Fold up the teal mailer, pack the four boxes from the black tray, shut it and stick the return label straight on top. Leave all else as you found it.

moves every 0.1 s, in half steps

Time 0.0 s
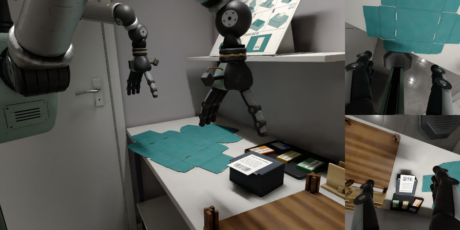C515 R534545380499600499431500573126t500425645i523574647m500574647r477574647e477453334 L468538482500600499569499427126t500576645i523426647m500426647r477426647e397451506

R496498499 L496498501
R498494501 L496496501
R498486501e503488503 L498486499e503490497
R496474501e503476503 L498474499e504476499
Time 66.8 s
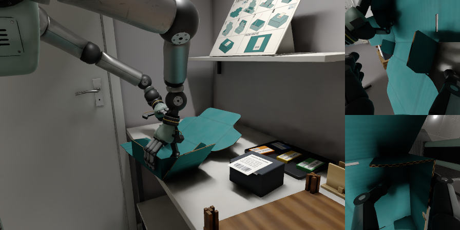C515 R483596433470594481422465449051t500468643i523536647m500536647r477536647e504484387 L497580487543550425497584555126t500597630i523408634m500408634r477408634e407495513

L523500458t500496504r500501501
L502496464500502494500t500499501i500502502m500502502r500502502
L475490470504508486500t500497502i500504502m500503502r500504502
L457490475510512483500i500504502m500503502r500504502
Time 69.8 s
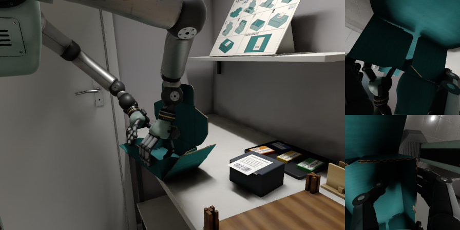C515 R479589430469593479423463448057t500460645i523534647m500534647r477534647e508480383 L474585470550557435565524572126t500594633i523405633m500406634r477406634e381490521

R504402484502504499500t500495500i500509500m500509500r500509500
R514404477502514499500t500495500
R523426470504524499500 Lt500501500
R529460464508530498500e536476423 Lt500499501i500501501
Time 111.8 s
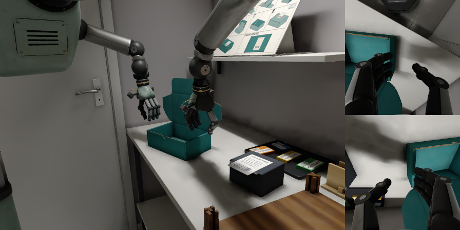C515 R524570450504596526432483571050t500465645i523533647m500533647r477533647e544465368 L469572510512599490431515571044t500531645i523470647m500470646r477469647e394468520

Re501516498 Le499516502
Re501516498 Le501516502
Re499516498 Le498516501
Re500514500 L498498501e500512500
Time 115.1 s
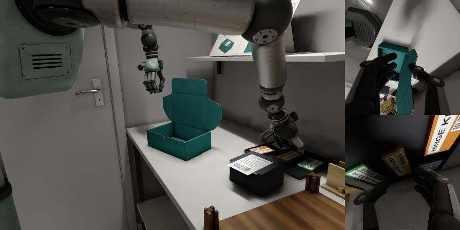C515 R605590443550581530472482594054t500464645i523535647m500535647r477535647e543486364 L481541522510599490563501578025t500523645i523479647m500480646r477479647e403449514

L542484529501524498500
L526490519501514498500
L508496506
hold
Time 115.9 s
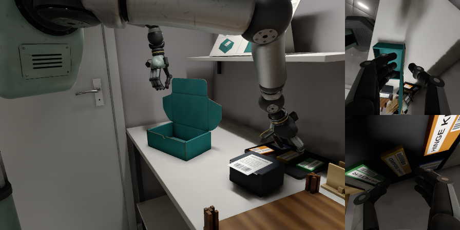C515 R605590443550581530472482594054t500464645i523535647m500535647r477535647e543486364 L488539526510599490572500570025t500523645i523479647m500480646r477479647e410448510

hold
R496496501
hold
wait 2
R501520504
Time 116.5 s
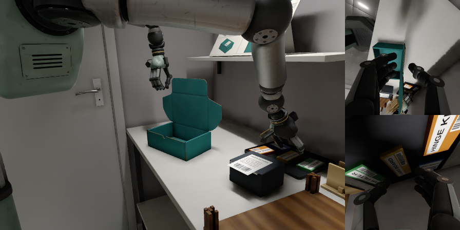C515 R605590443550581530472482594054t500464645i523535647m500535647r477535647e543486364 L488539526510599490572500570025t500523645i523479647m500480646r477479647e410448510

R504540507
R502538506 L496500499
R501522502
R496510499
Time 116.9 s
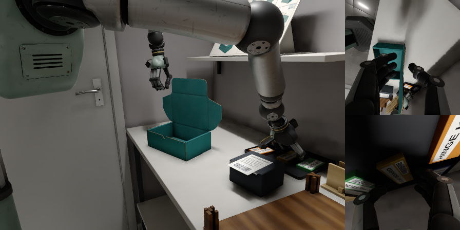C515 R606597444550581530472483594053t500464644i523535647m500535647r477535647e542491368 L487539526510599490572500570025t500523645i523479647m500480646r477479647e410448510

hold
hold
R496508499t500498501 L500500500
R496508499502500501500t500501501i500498500m500498500r500498500
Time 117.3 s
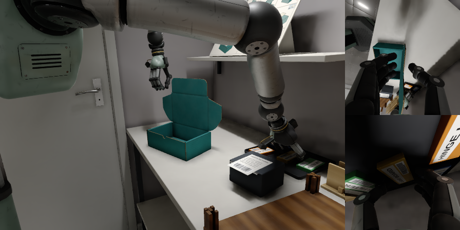C515 R606597444551581530472483594053t500464644i523535647m500535647r477535647e542492369 L487539526510599490572500570025t500523645i523479647m500480646r477479647e410448510

R495504497507500502500t500505501i500495500m500495500r500495500
R497500497512500505500t500508500i500491500m500491500r500491500
R497500497512502505500t500511500i500489500m500489500r500489500
R496502499507502504500t500505499i500497499m500498499r500497499
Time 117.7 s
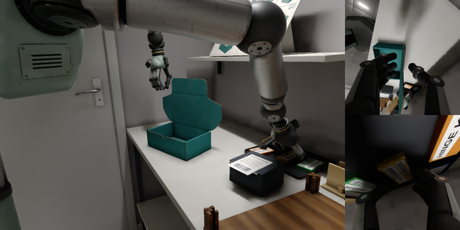C515 R606597444550580534473477594040t500470645i523528647m500527647r477528647e542492366 L487539526510599490572500570025t500523645i523479647m500480646r477479647e410448510

R496502499505504503500t500515496i500493498m500493498r500493498
R496500499505504503500t500522493i500488497m500489497r500489497
Rt500522492i500486497m500488497r500488497
Rt500517494i500484496
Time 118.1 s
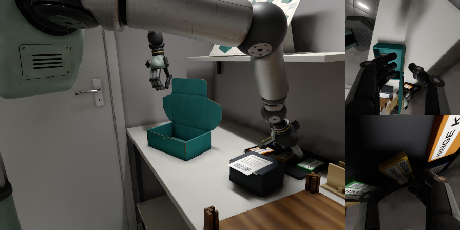C515 R606597444549580535476474593021t500479643i523530647m500518644r477517644e542492365 L487539526510599490572500570025t500523645i523479647m500480646r477479647e410448510

Rt500508498i500486497m500498500r500499500
Rt500504500i500487498m500502502r500503502
Rt500503500i500488498m500503502r500504502
Rt500503500m500504502r500504502
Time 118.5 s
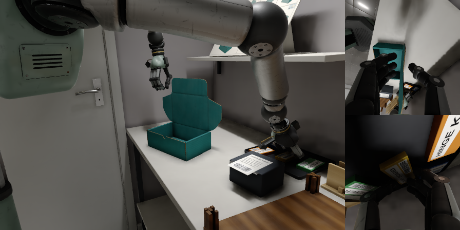C515 R606597444549580535476474593022t500478644i523530647m500517645r477517645e542492365 L487539526510599490572500570025t500523645i523479647m500480646r477479647e410448510

R498496499t500502500i500490498m500504501r500503501
R498480499t500499500i500492499r500504501
R491458498t500499500i500493499m500503501
R468436499e510458478
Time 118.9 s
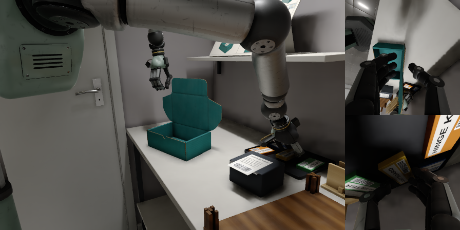C515 R606593444549580535476474593028t500475645i523528647m500521646r477521646e543490362 L488539526510599490572500570025t500523645i523479647m500480646r477479647e410448510

R449430496i500493498
R460452497t500503499
Rt500504499i500493498m500499499
R496498501i500494499
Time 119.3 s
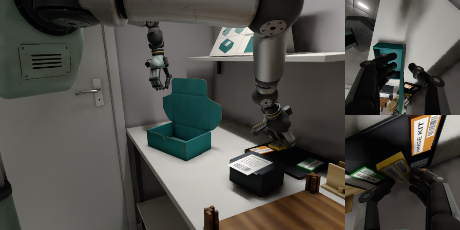C515 R598584443549580535475474593030t500473645i523526647m500522646r477522646e544483357 L487539526510599490572500570025t500523645i523479647m500480646r477479647e410448510

hold
R493492498
R465468496498498501500m500501500
R434444494498496501500
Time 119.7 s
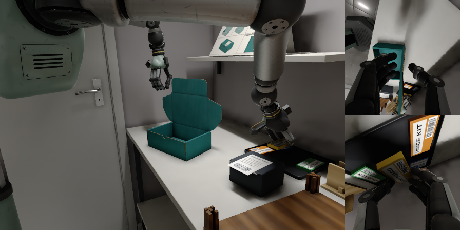C515 R596582443549580535475475593030t500473645i523527647m500521646r477522646e544482355 L488539526510599490572500570025t500523645i523479647m500480646r477479647e410448510

R412446497498494501500t500505499
R403464495499492502500t500506498i500493498m500499500r500499499
R399480496499490502500t500508498i500492498r500498499e500488485
R396492495499492502500t500508498m500498500e502492493
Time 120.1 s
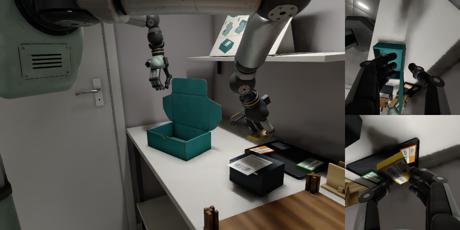C515 R576573442546581537470475592029t500474645i523527647m500521646r477521645e544478348 L487539526510599490572500570025t500523645i523479647m500480646r477479647e410448510

R394496495499492502500t500507498r500499500e501498502
R394496495498492501500t500503499i500493498m500501500r500501500e500504508
R396494499498492501500t500504499m500501500e502502520
R393498506497492503500t500502500r500502501e502504537
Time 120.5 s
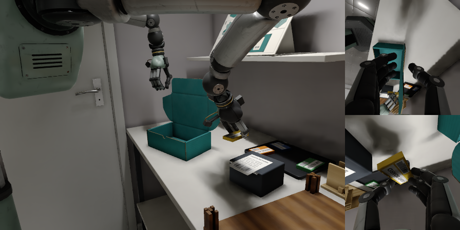C515 R553572442543582539465475590028t500474645i523527647m500521646r477521645e544477349 L487539526510599490572500570025t500523645i523479647m500480646r477479647e410448510

R403500524497492503500t500503500e501508560
R409502543499492502500t500504499e499508582
R415502558499494502500i500494499e493512598
R421500565498494501500r500499500e485510606
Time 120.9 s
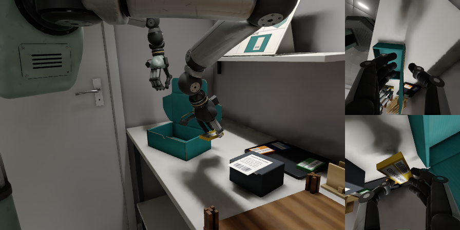C515 R533573451539583540460475588029t500474645i523526647m500521646r477522646e544479364 L487539526510599490572500570025t500523645i523479647m500480646r477479647e410448510

R420502569e477512615
R424500574500496500500e470512611
R431500578e462514605
R436500579e456512600
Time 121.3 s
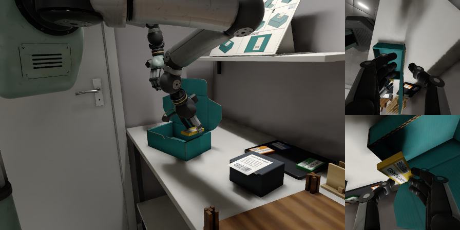C515 R517574467538583541457476587029t500474645i523527647m500521646r477521646e538482389 L487539526510599490572500570025t500523645i523479647m500480646r477479647e410448510

R435498577e450514594
R435500575e445512589
R435500577500498500500
R437508577
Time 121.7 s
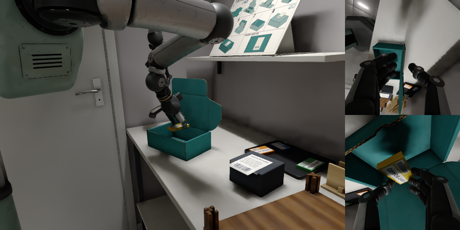C515 R503574485537583541457476587029t500474645i523527647m500521646r477521646e526484408 L487539526510599490572500570025t500523645i523479647m500480646r477479647e410448510

R452538556
R470572534e461544530
R489590514t500505499i500493498e476546511
R498590501t500506498i500492498m500499500r500499499e482548501
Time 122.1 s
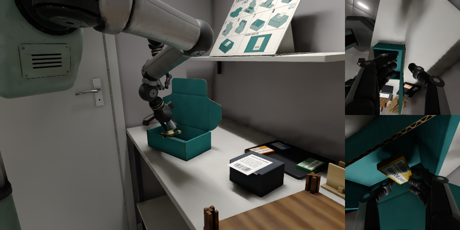C515 R496588495537583541457477587029t500474645i523527647m500521646r477521646e516493417 L487539526510599490572500570025t500523645i523479647m500480646r477479647e410448510

R502568493t500507498e489536497
R502532493t500508498i500491498m500498500r500498499e497516497
R501512496t500509498r500498500
Rt500506499i500492498m500499500r500500501
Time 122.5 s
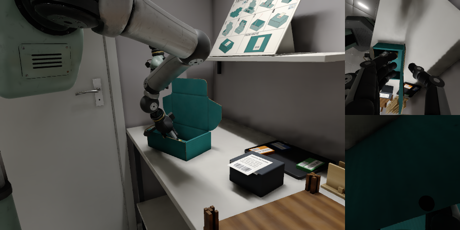C515 R496597494538583541457476587027t500475644i523527647m500520646r477519645e515498417 L487539526510599490572500570025t500523645i523479647m500480646r477479647e410448510

Rt500506499i500491498
Rt500507499i500490498
Rt500505499i500492499r500499500
Rt500502500i500497500m500499500r500499500
R501504496501500502500t500499500i500500499m500501500r500500499
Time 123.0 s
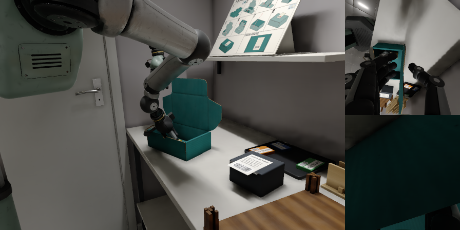C515 R496597494537583541457476587027t500475645i523528647m500520646r477519646e515498417 L487539526510599490572500570025t500523645i523479647m500480646r477479647e410448510

Ri500501500r500501500
Rt500498500m500502500r500502500
Rt500497500i500500499m500502500r500502500
Rt500495500i500502499m500504500r500504500
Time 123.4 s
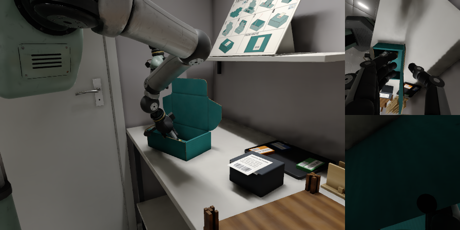C515 R496597494537583541457476587028t500475644i523530647m500521646r477521646e515498417 L487539526510599490572500570025t500523645i523479647m500480646r477479647e410448510

Rt500490500i500506499m500511500r500510500
R499502496t500484501i500510500m500517501r500513501
Rt500478501i500511500m500515501r500515501
Rt500474501i500509500m500511501r500513501
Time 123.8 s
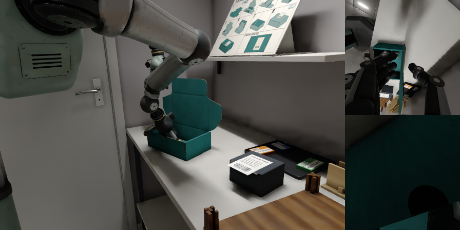C515 R496597495537583541457476587049t500469643i523539647m500536647r477533647e515498417 L487539526510599490572500570025t500523645i523479647m500480646r477479647e410448510

Rt500475500i500504500r500508500
Rt500477500i500501500
Rt500479500i500499500
Rt500481500i500499500r500501500
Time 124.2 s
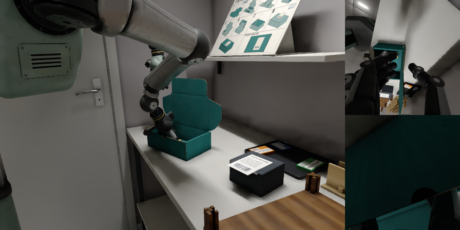C515 R496596495537583541457476587066t500457644i523542647m500541647r477540647e515497417 L487539526510599490572500570025t500523645i523479647m500480646r477479647e410448510

R505510490t500482500i500499500
R507510488
R507510488t500484500
R507508488t500495501
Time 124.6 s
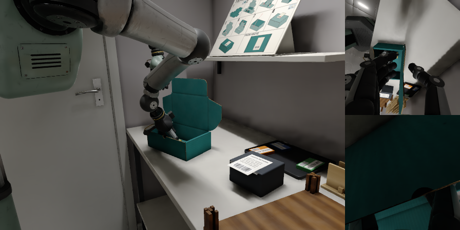C515 R496596495537583541457477587069t500454644i523541647m500541647r477541647e515497417 L487539526510599490572500570025t500523645i523479647m500480646r477479647e410448510

R509502487t500500501
R509492487t500501501
R505462488t500502500
R502428491t500503500i500499500m500499500r500499500e519464494
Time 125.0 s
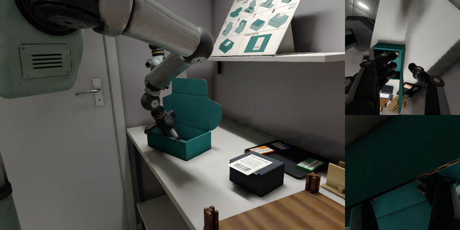C515 R497593493537583541457476587069t500454645i523541647m500541647r477541647e517495415 L487539526510599490572500570025t500523645i523479647m500480646r477479647e410448510

R500416492t500509499i500496499m500496499r500496499e516454497 Le507494494
R502420487t500502500i500501500m500501500r500501500
R528448461500502500500r500501500
R553478430
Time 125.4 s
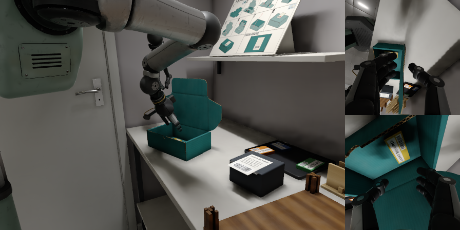C515 R500577489537583541457476587064t500458645i523540646m500540647r477540647e523487412 L487539526510599490572500570025t500523645i523479647m500480646r477479647e410447510

R567492416499504498500t500499500i500501500m500501500e556484429
R569494415499504498500e553482424
R565494416499504498500e551488416
R563494417e543488410
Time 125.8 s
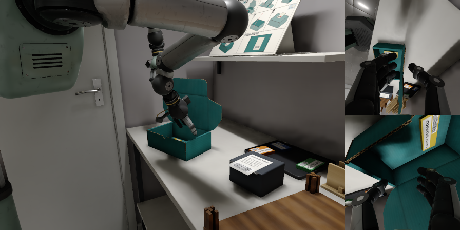C515 R514576470539583540459476588066t500457645i523541647m500541647r477541647e535484394 L487539526510599490572500570025t500523645i523479647m500480646r477479647e410447510

R566494418499504498500e538486408
R571496421499506498500e533486405
R574502424498510499500
R578504431499512498500
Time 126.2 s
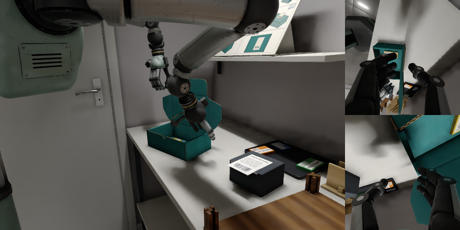C515 R530575453542583538463477590066t500457645i523541647m500541647r477541647e543481373 L487539526510599490572500570025t500523645i523479647m500480646r477479647e410447510

R581504443499512498500
R589502455499512496500e509490437
R592498488499512496500e502488477
R598494515499512496500
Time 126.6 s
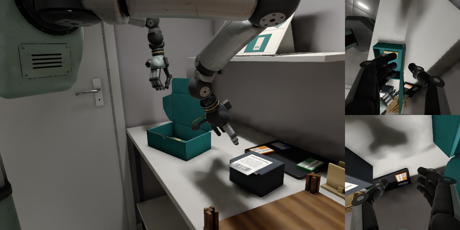C515 R550576444547582533471479593066t500457645i523541647m500541647r477541647e544479360 L487539525510599490572500570025t500523645i523479647m500480646r477479647e410447510

R596492530499512496500
R596496535499512496500
R589514532499512496500e496510543
R584534530501512496500e492520550
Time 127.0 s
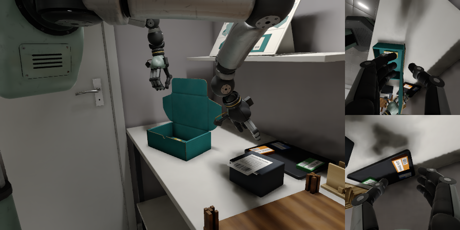C515 R571577451551581528479480596066t500457645i523541647m500541647r477541647e544480365 L487539526510599490572500570025t500523645i523479647m500480646r477479647e410447510

R575554528501510496500e487536556
R563562523501508498500e483544557
R535542513499506498500
R509512502
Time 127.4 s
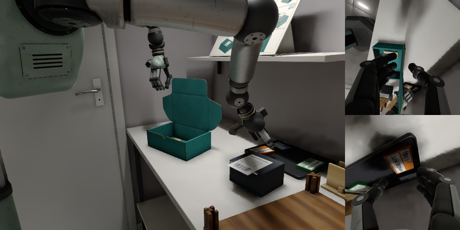C515 R585589456554581524485481597066t500457645i523541647m500541647r477541647e541486375 L488539526510599490572500570025t500523645i523479647m500480646r477479647e410447510

hold
R495498497
R498502499
R504518501
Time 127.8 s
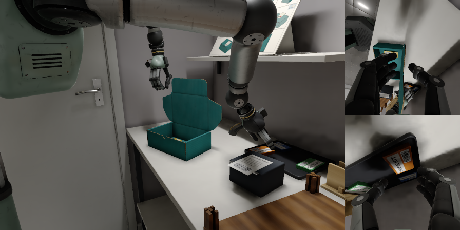C515 R585589456555580524486481597066t500457645i523541647m500541647r477541647e541487375 L487539526510599490572500570025t500523645i523479647m500480646r477479647e410447510

R509534502
R504528501
R499514498
R498504494
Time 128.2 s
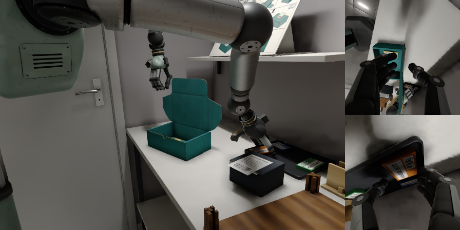C515 R587595456555580524486481597066t500457645i523541647m500541647r477541647e540490377 L488539526510599490572500570025t500523645i523479647m500480646r477479647e410447510

R499502490
R501502489
R502502491
R499502496
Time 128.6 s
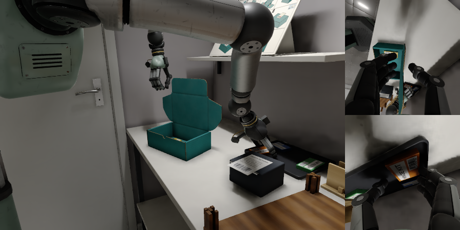C515 R587596454555580524486481597066t500457645i523543646m500541647r477541647e540490376 L487539526510599490572500570025t500523645i523479647m500480646r477479647e410447510

R498504501i500498500
R497508503
R496510501i500497501
hold
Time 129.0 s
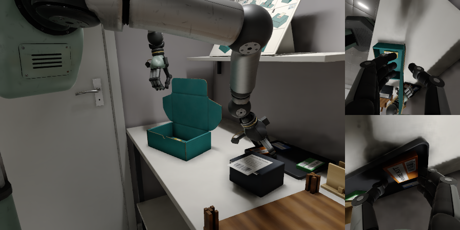C515 R587597455555580524486481597066t500458645i523542646m500541647r477541647e540491377 L487539526510599490572500570025t500523645i523479647m500480646r477479647e410447510

Ri500498500
Ri500499500
hold
Rt500502500i500498500m500498500r500498500
R498500501502502501500t500505500i500495500m500495500r500495500
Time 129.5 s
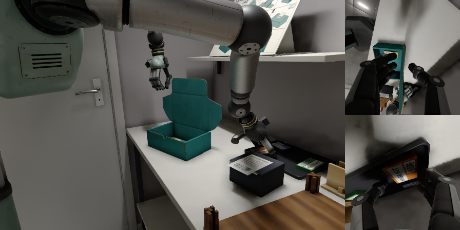C515 R587597455555580523485482597065t500458645i523541647m500541647r477540647e540491377 L487539526510599490572500570025t500523645i523479647m500480646r477479647e410447510

R498498501504504501500t500509500i500496500m500491500r500491500
R497496503504504501500t500511500i500501500m500489500r500489500
R496496501504504501500t500503500i500498500m500498500r500499500
R496496501504504501500t500511498i500491499m500495499r500495499
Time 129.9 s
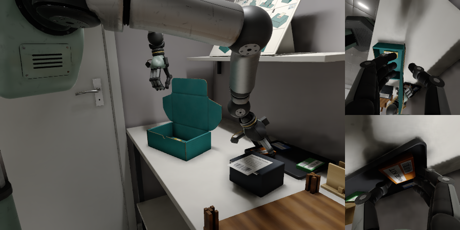C515 R587597455555580524488479597048t500466645i523539647m500532647r477531647e540492377 L488539526510599490572500570025t500523645i523479647m500480646r477479647e410447510

Rt500519495i500484498m500491498r500491498
R498496501t500502500i500499500m500496500r500496500
R498498501t500504499i500496499m500498500r500499500
Rt500510498i500489498m500497499r500498500
